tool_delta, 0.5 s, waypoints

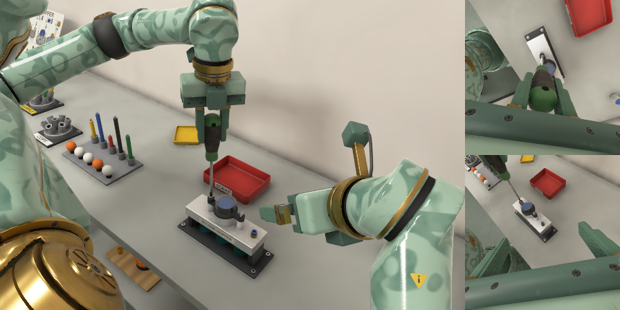R 122 344 371, -24 66 71, 95 0 31, 110. L -24 339 556, 0 100 1, 97 0 24, 32. Base. Camera 614, 3 57 82, 100 -5 0

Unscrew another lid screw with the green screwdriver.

R500501500500500500501 L499499496500500436469 B500500500
